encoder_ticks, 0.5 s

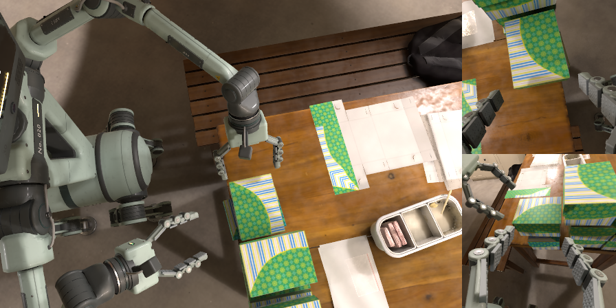R joints -2 78 49 134 -88 82 -131, 457 -326 242, 78 24 -58, 2 -94 -35, 80. L joints 124 -3 -118 56 -26 65 -43, 609 -197 188, 2 -50 -86, -100 -3 -1, 116. Torso joints 203. Camera 534 -348 969, 4 25 -97, 98 -19 0
2028,2934,2605,3574,1043,2983,562,80,3455,2010,709,2682,1749,2786,1554,116,203

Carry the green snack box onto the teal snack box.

2028,2934,2606,3573,1043,2984,561,116,3495,2010,718,2617,1780,2876,1542,116,202
